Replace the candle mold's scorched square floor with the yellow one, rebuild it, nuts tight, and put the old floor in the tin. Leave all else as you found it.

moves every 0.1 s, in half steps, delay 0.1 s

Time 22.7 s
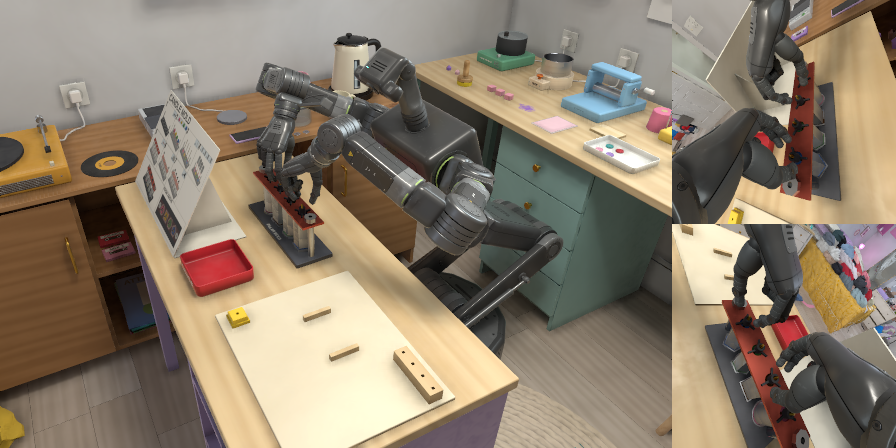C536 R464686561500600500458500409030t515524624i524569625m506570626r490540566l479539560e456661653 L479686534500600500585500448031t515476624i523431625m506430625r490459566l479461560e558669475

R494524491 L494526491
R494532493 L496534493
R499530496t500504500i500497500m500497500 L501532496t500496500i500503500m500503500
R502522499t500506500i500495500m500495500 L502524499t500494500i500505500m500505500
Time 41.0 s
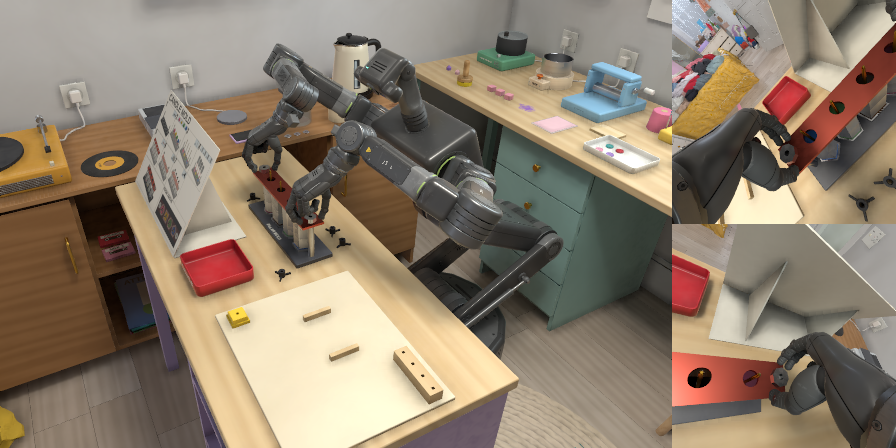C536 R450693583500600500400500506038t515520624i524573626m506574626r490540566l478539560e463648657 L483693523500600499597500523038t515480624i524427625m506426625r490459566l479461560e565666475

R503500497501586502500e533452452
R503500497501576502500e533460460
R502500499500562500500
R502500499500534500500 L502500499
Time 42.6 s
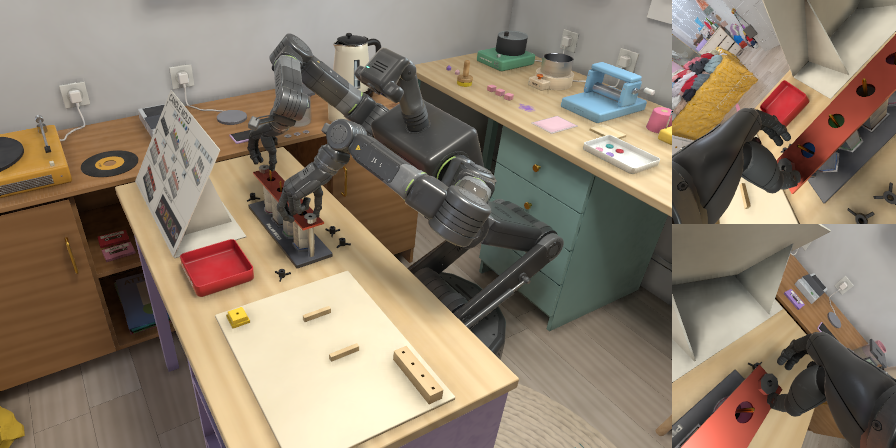C536 R449693591500600500431500572043t513515625i524573626m506574626r490540566l479539560e469639649 L476693526500600500597500523045t516486625i524427625m506426625r490459566l479461560e558665477

R459502494 L481504459t498489498
R468500473t504506500 L502504454t496493499
R491500459t504502500 L529502461t495498499
R511498456t504498500 L545498482t497501500e522492496
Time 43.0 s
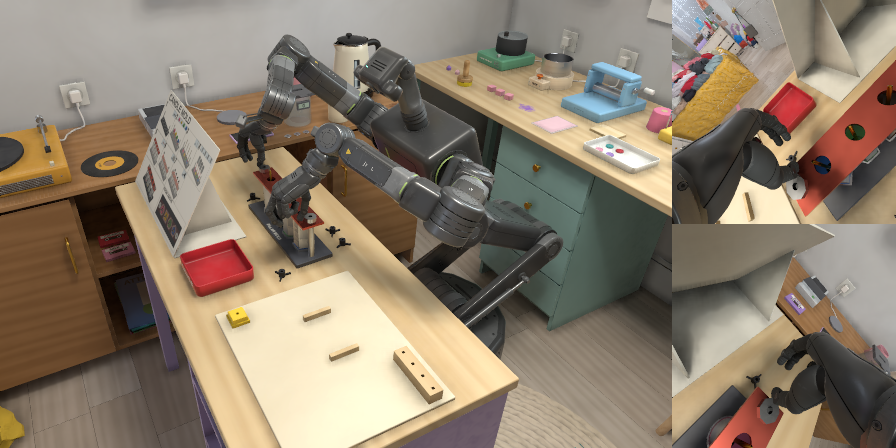C536 R442693591500600500431500572033t513526624i524573626m506574626r490540566l479539560e468640647 L472693520500600500597500523032t517474623i524427625m506426625r490459566l479461560e559667476

R527498468t502496501 L545498505t498504501
R538500486500500500500t500492501 L533500522t500508502
R539500508t497491502 L514500536t502510502
R537502523t494491501e503492536 L499502544t504509501
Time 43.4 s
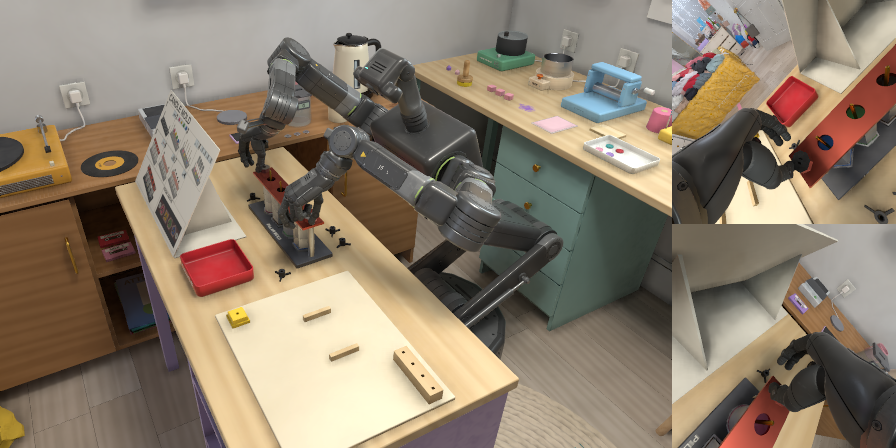C536 R445692584500600500431500573031t521527624i524573626m506574626r490540566l479539560e469640641 L479693519500600500597500523032t511473623i524427625m506426625r490459566l479461560e565666474

R522500538t491494500 L481502538t508505501
R504500540t491499499 L469500525t510499501
R480502532t494504499 L460502498500500500500t508495500
R463502518t497505500 L462502475t504492500
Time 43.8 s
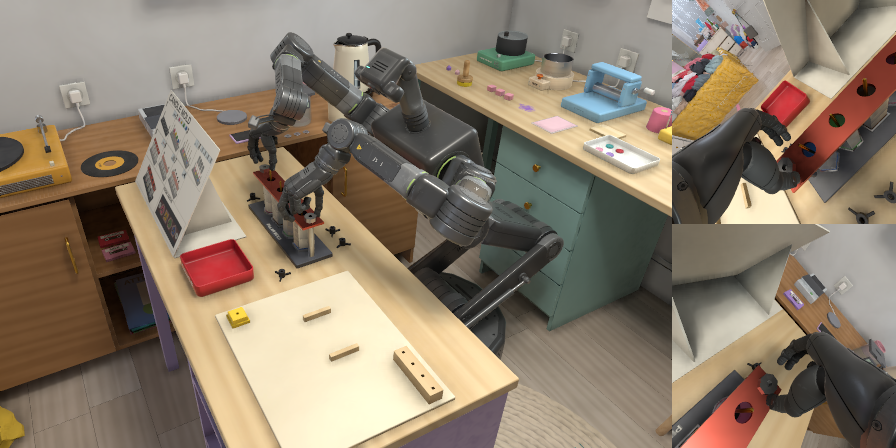C536 R449692591500600500431500572044t513515624i524573626m506574626r490540566l479539560e469639649 L476692526500600500597500523046t517487625i524427625m506426625r490459566l479461560e558664477

R462502496t500505500 L481504459t500493499
R471500475t503505500 L505502455t497493499
R489500459t506503500 L530502463t493496499
R510500452t508499501 L544502478t491501500
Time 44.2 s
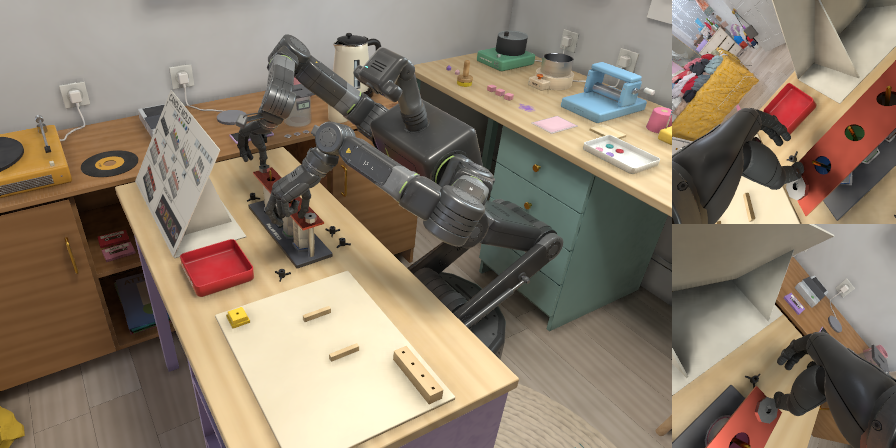C536 R442693591501600500431500572036t508522623i524573626m506574626r490540566l479539560e468640648 L472692521500600500597500523035t523476624i524427625m506426625r490459566l479461560e558666476

R530500463t507494502 L546504500t491506501e511488501
R541500481t504489502 L537504521t494511502
R543500507t499489502 L518502539t498512502
R538500525t497491501 L502500545t502511502
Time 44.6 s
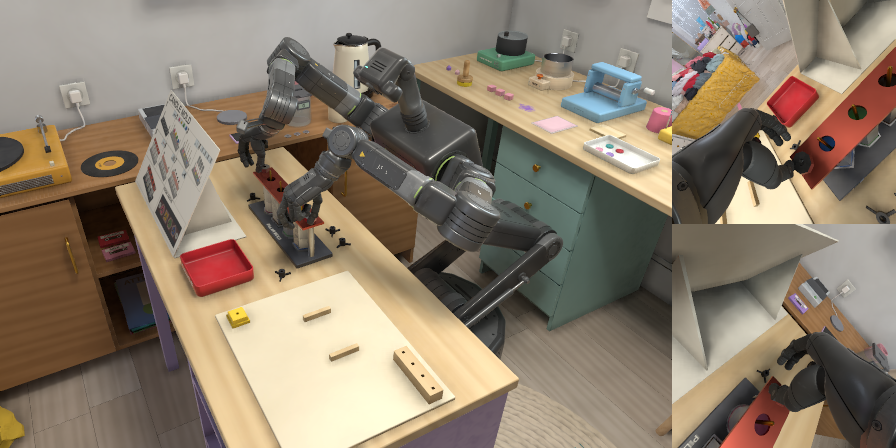C536 R446692584500600500431500572035t521523624i524573626m506574626r490540566l479539560e469639642 L480693519500600500597500524034t509475623i524427625m506426625r490459566l479461560e564666475

R522500536t494495500 L481500538t505507501
R502500539t493500499 L469500523t508501501
R479502530t495504499 L462502498t508496500
R463502516t498506499 L465502476t506491500
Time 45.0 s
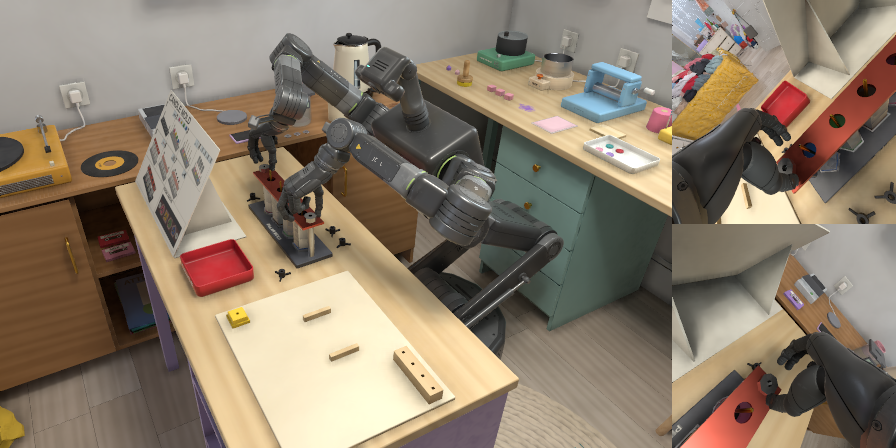C536 R450692590500600500431500572046t515513625i524573626m506574626r490540566l479539560e469639647 L477692526500600500597500523049t512491625i524427625m506426625r490459566l479461560e559664477

R461502494t501507500 L482504461t502488500
R469500475t504507500e497506497 L502504454t496487499
R489500457t507504500 L527502460t492490499e519496495
R510498452t508500501 L545502474t490497500
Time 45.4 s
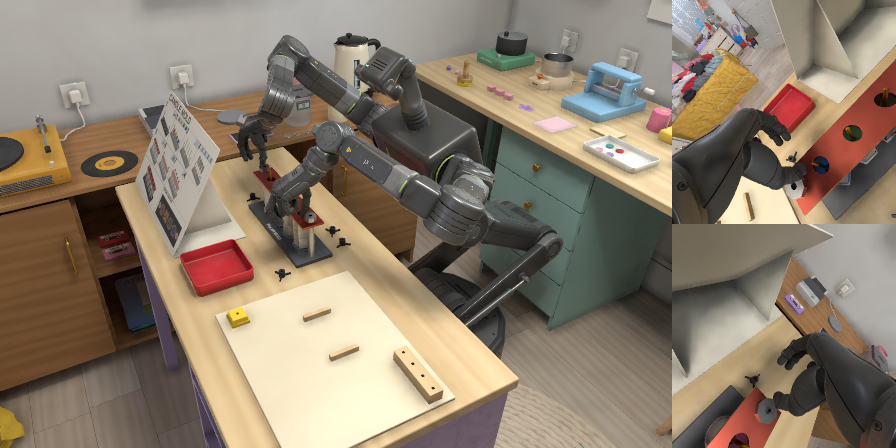C536 R441692591501600500431501573035t509524623i524573626m506574626r490540566l479539560e468640646 L472692520500600500597500523033t524475624i524427625m506426625r490459566l479461560e560666476

R532498463t507496501 L548502500t489504501
R541500483t504492502 L537502521t492509501
R543500507t500491501 L518502539t496511501
R538500519t497492501 L505502542t500511501
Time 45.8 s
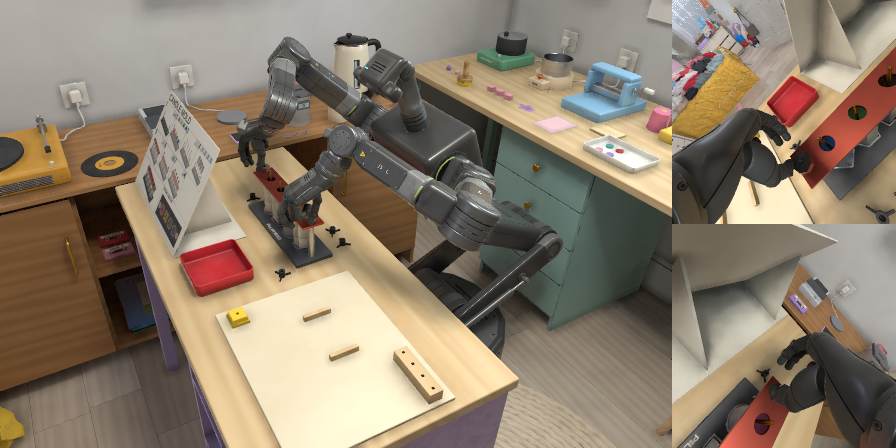C536 R445692584500600500431500572033t520526624i524573626m506574626r490540566l479539560e469639641 L479692519500600500597500524030t511471623i524427625m506426625r490459566l479461560e565666474

R526502504t493495500 L512500528t506509501
R514502482t492500500 L523500508t509503501
R508502477t494502500 L521502492t508500501
Rt498503500 Lt503497500
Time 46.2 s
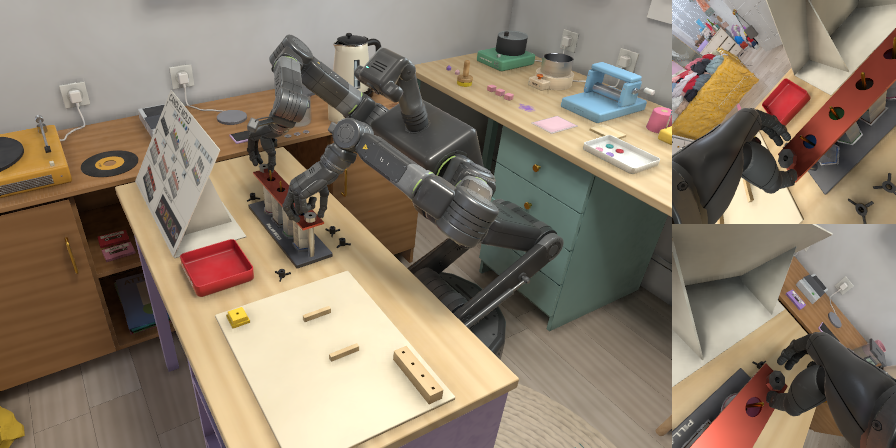C536 R450692585500600500431500572042t516517625i524573626m506574626r490540566l479539560e470639641 L482692524500600500597500523042t512483624i524427625m506426625r490459566l479461560e564665475

R503500497 Lt501496500
Rt501502500
hold
R494500502 L498502492
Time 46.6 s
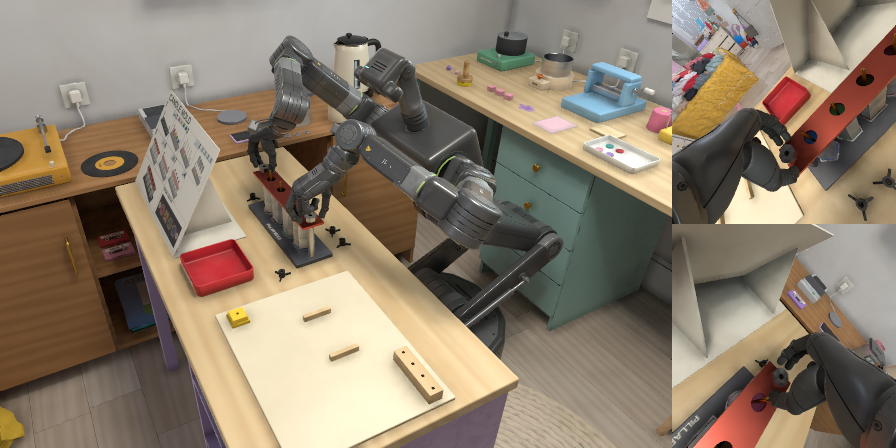C536 R451692583500600500431500572039t514520625i524573626m506574626r490540566l479539560e470639640 L483692524500600500597500523039t515480624i524427625m506426625r490459566l479461560e565666475

R480500503 L489500480
R482500511 L484500488
R506500521 L485502514
R518500530 L483502529
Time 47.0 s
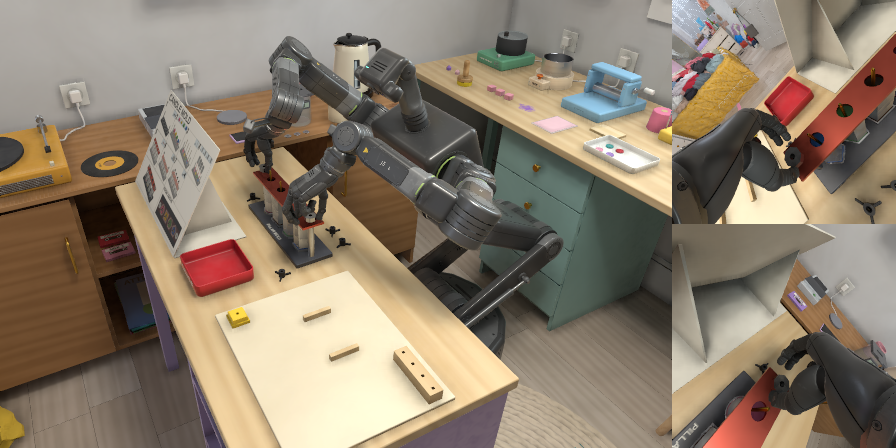C536 R448692584500600500431500572041t515517625i524573626m506574626r490540566l479539560e469639641 L481692521500600500597500523041t514482625i524427625m506426625r490459566l479461560e564666475

R510500537t498505499 L474500527t503494500
R491500536t498507499 L465502509t505491500e456482522
R470500527t499508499 L461502485t503489499
R460500506t501508499 L472502466t500488499
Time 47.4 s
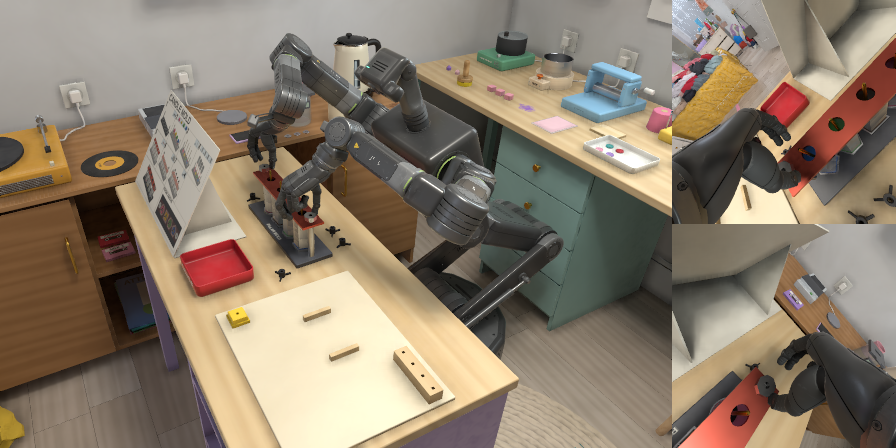C536 R449692591500600500431500572043t513516625i524573626m506574626r490540566l479539560e469639648 L476692526501600500597499523045t516486625i524427625m506426625r490459566l479461560e558664477

R462500483t503507499e493508504 L494502454t497491498
R481500466t503503500 L519502454t496496499
R503498456t503500500 L542500462t497502500
R519500462t502496501 L552500486t498505501
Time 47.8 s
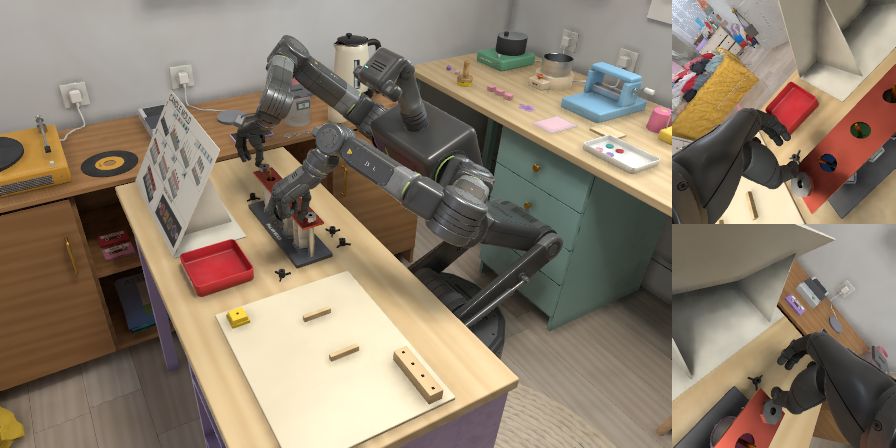C536 R441692590501600500431500572033t514526623i524573626m506574626r490540566l479539560e468640646 L473692519500600500597500523032t516474623i524427625m506426625r490459566l479461560e560666476

R533500475t501492502 L552500515t499506501
R540500496t498489502 L538500533
R541500516t495489502 L522500538t500502500
R533502514t492491501 L509500527500516500500
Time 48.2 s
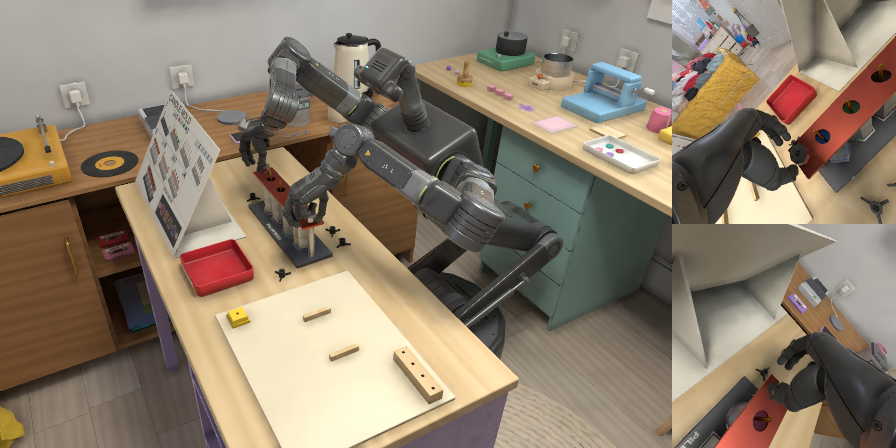C536 R447692584500600500431500572037t522522625i524573626m506574626r490540566l479539560e469639642 L483692521500600500597500523038t515479624i524427625m506426625r490459566l479461560e566666474

R521502494t491497500 L504502514500544500500
R511502479502518499500t497507498i500498499m500498499e514488484 L500502500500564500500t501497500i500501500m500501500e497520495
R505502480502550499500t501514497i500495499m500495498r500500498l500501498e520484468 L501504496502572499500t501491499i499504500m500504499r500500499l500500498
R504500493500556500500t502519497i499493499m500492498r500500497l501500497e513490478 L503502495502556499500t500495500i500505500m500505500r500500501l500500499
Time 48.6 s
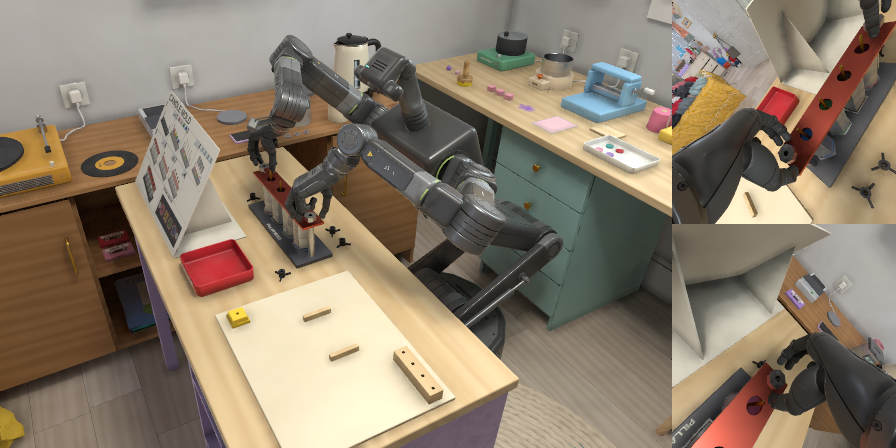C536 R451692584500600500434500575041t514517625i524573625m506573626r490540566l479539560e471638640 L483692524500600499600500497038t515479624i524427625m506427625r490459566l479461560e567669473

R502500499500532500500t500503501i500497501m500496501r500500501l501500500 L502502499500530500500t500492500i500509500m500510500l500500501
Rt500502502i500497501m500497502r500500502 L502502501t500501500i500501500m499500500r500500501l500500501
R502504501t500501500i500499500m499500500r500500501l500500501 Lt500494498i500502499m500501499r500500498l500500499
Rt501510497i500496499m500497498r500500497l500500498 Lt502486496i499503498m500502498r500500497l501500497
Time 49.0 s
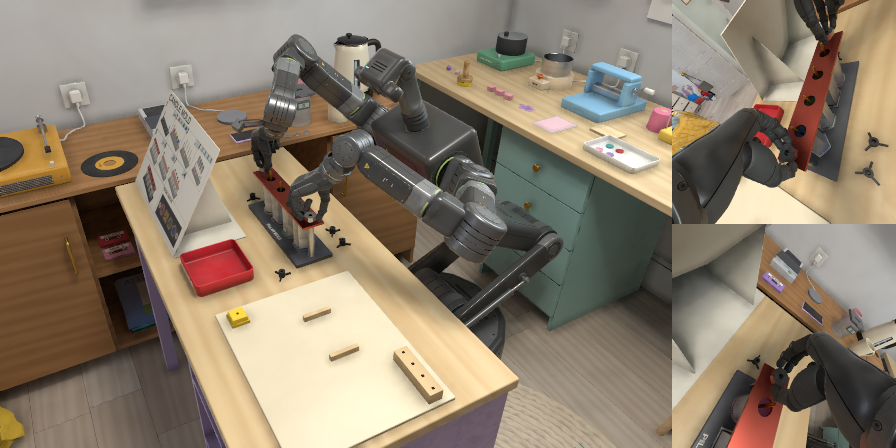C536 R451692583500600500456500590026t515527624i523568626m506568626r490540566l479539559e473636634 L483692524500600500596500471025t515474624i524434625m506434625r490459566l479461560e568672472

Rt502517494i499494497m500494496 Lt502482495i499506498m500506497r500500497
Rt501515495r500500497l501500497 Lr500500497l501499497
Rt501517495i499490498m500492498r500500497 Lt501483495i499508498m500507498r500500497
Ri499490498l501501498 Lr500500497l500500498
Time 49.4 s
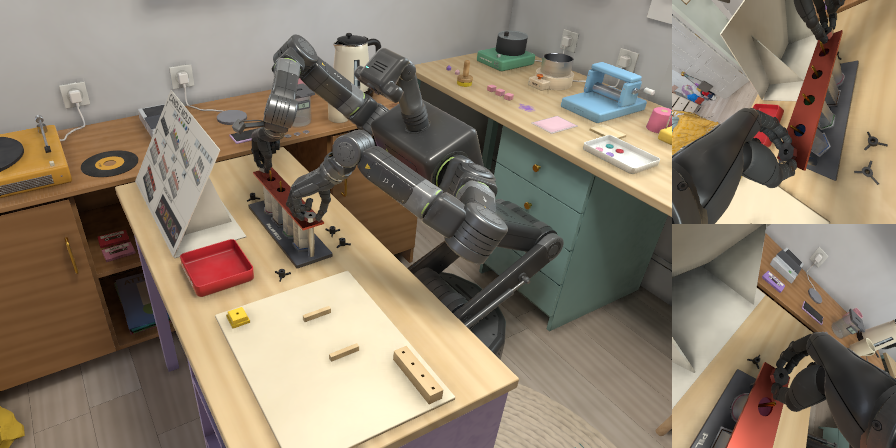C536 R451692583501600500455500589022t515529623i523567624m506566624r490540563l479539557e473636634 L483692523500600500596500471022t516471623i523434624m506434624r490460563l479461557e568672472

R502498499500496500500r500500497l500500498 L500500500501494502500r500500497l500500498
R502500499500474500500r500500497l500500498 L500502500501472502500l500500498
R502500499498446501500 L502502499500446500500r500499497l500499498
R502500499498420501500r499501497l500501498 L502502499500420500500
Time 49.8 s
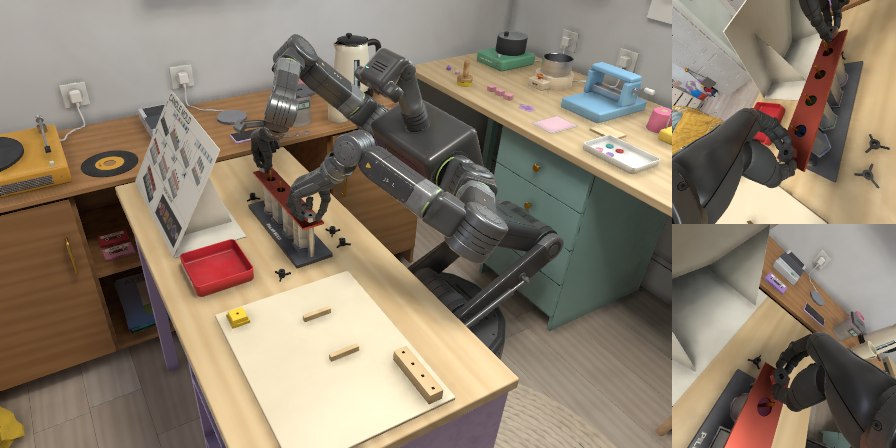C536 R451692583501600500445500583021t515529624i524566625m506565624r491540559l479539554e472636638 L483692524500600500599500484022t515471624i523435624m507434624r490460559l479460553e568670473

R502500499500404500500e485508591 L499502498500404500500e453438533
R501500498500398500500 L501500498500398500500t502485496i499506499m499505498r500499498l500499498
R501500498500396500500r500501499l500501499 L501500498498396501500t503483495m499506498
R501500498500396500500e466560613 L501502498498394501500e415436564
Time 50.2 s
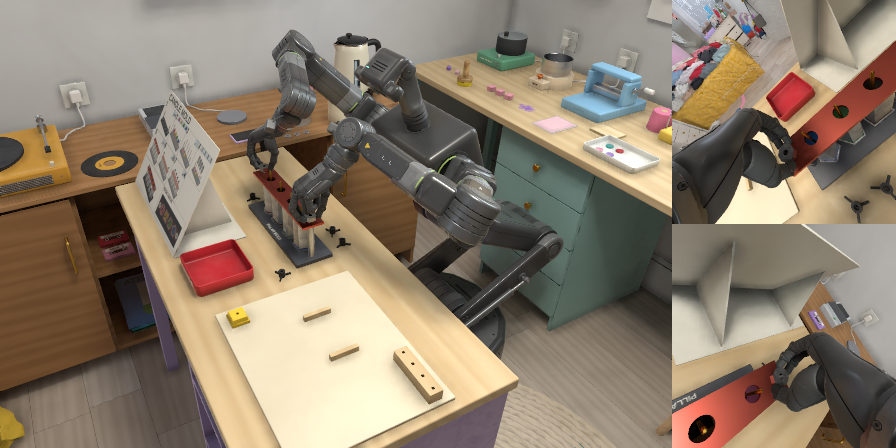C536 R451692583501600500408500539021t515529624i524566625m506565624r490541557l479540552e471637649 L483692524500600501592499540022t514471624i523435624m506434624r490459557l478459552e563662477

R501500498498396501500 L501502498498394501500t503482495i499508498m500508498r499499499e423420578
R501500498498398501500t501511497i499494498m500496498r500501499l500501499 L501502496499396498500e435410592
R503500497500396500500t502513497i499494499 L503502495499396498500e440414601
R503500497500396500500t501512497i499495499r500502499 L503502495499394498500e440430601
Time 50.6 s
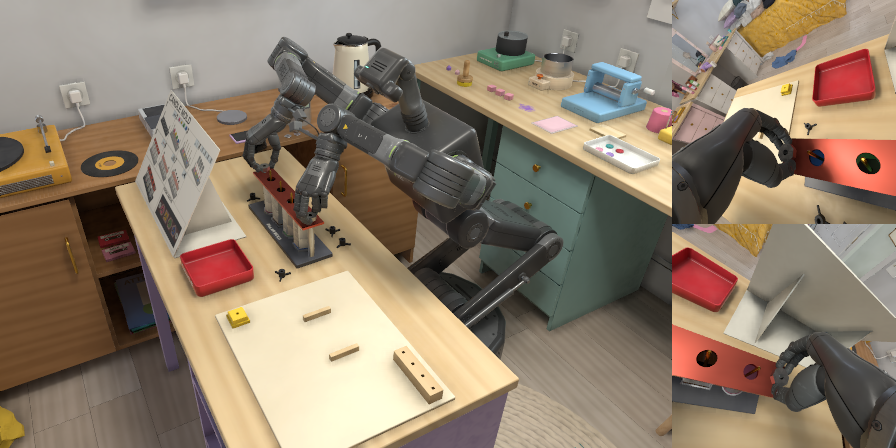C536 R451692584500600500410500457022t515529624i524566625m506565624r490542556l478542551e464651672 L483692524500600501531499595021t514471624i523435625m506434625r490458556l478459551e549644493

R503500497500398500500 L503502497498396501500e441446598
R503498497498412501500 L503500497498410501500e451458589
R503496497498428501500 L505498497500428500500t503484496i499506499m500506498r500499500e460472575
R503496497498458501500i499494498 L505498497500460500500t503482494i499507498m500507497
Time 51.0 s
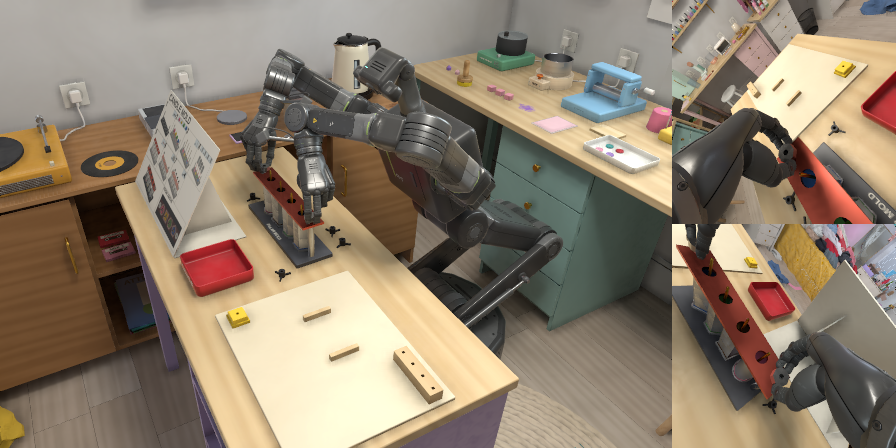C536 R450692584500600500451501413022t515529624i523566625m506565624r490543555l478542551e463660678 L483692524500600500469500595021t514471624i523435625m506434625r489457556l478459551e543637505

R503496497 L505498497t503481494i499508498m500508497
Rt502515496i499493498m500494498 L505498497500498500500
Rt502517495i499492498m500493498
Rt502518495
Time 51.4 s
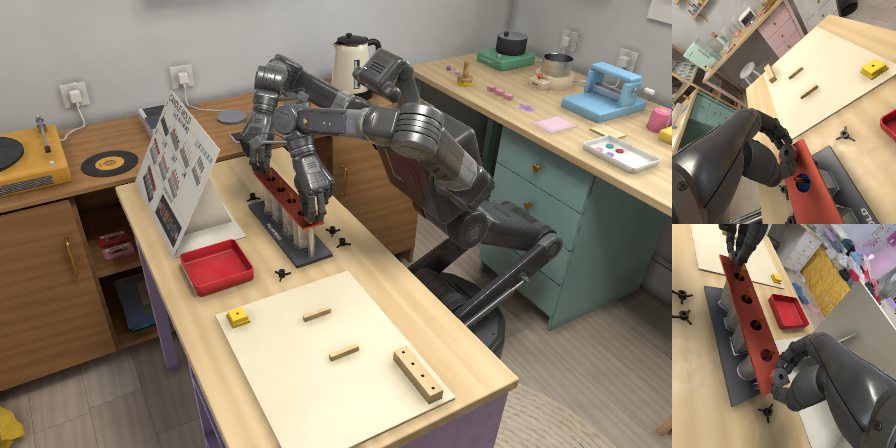C536 R450692583500600500468500405022t515528624i523566625m506565624r490543555l478542551e462663679 L483692524500600500452500588021t515471624i524435625m507434625r490457556l478459551e542635509

Rt502519494i499490497m500492497
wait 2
R505498497 L505500497
R505500497t502515496i499493498m500494498 L505502497t502485496i499506498m499506498
R503502497502504501500t501505499i500498500m500498500 L505504497501506502500t501495499i500502500m500502500
R503500497502508501500t500499500i500501500m500501500 L505502497500510500500t500501500i500499500m500499500
R505500497502510499500t500499500i500501500m500501500 L503502497500512500500t500501500i500498500m500498500
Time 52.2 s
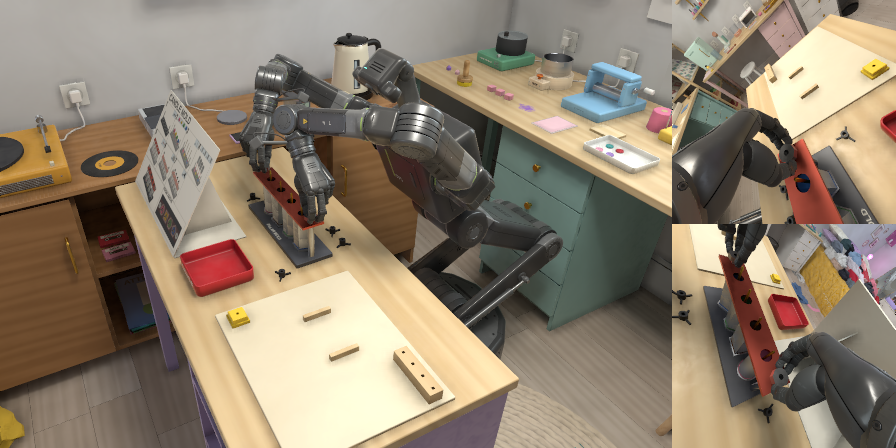C536 R450692583500600500467500406022t515528624i524566625m506565625r490543555l478542551e462663679 L483692524500600500453500588022t515472624i524435625m506434625r490457556l478459551e542635509

R504502499500516500500t500499500i500502500m500502500 L501504498500516500500t499501500i500498500m500497500
R502502499500534500500t501498500i500503500m500502500 L504504499500536500500t499501500i500497500m500497500
R504502499500554500500t501495500i500505500m500505500r500499501l500499501 L504502499500556500500t500504499i500495500m500495500r500501501l500501501
R503502497502574499500r500499502 L504500499502576499500t500505499i500495500r500500503e526496481
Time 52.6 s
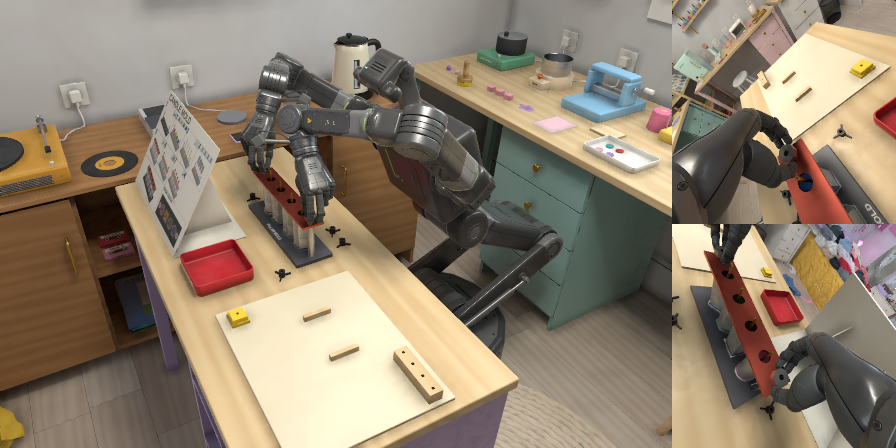C536 R450692583500600500450500414028t515525624i524568625m506567625r490543556l478542551e463659678 L483692524500600500471500596029t515475625i524432625m506431625r490457556l478459551e546635505

R504500499502590499500t500497500m500504500r500498506l501498505 L503500497502590499500t500503500r500502506l500501504
R502500499501598502500r500499504l501499504 L503500497501598502500r500501503
R501502498501598502500r500498507l501499506e501470448 L502502499501598502500r500502506l501501506e535536443
R501500498500598500500 L502502499500598500500e528560433
